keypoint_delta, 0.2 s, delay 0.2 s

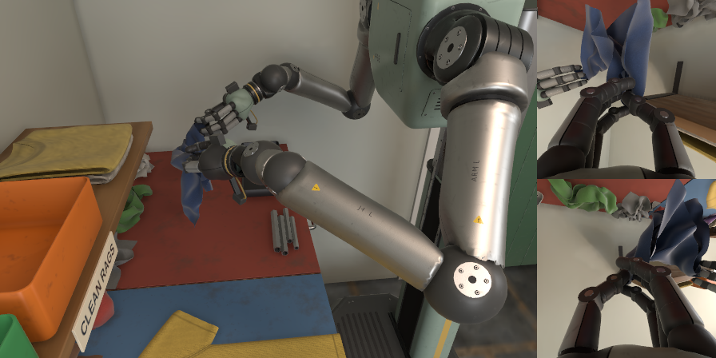R -181 444 948, -80 37 -47, 51 1 -86, 0, tips 0 -4 145, 23 -5 142, 0 12 149, -23 -6 142. L -171 424 741, -66 34 67, -71 2 -71, 0, tips 0 2 143, 23 2 143, 0 -13 148, -23 2 143. Base. Camera 1511, -1 54 84, 100 3 0

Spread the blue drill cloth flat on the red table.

R501496506498500500498499500t500517490i500500500m500481493r500500500 L501499490499499498498499498t500489494i500500500m500516494r500500500 B500500500
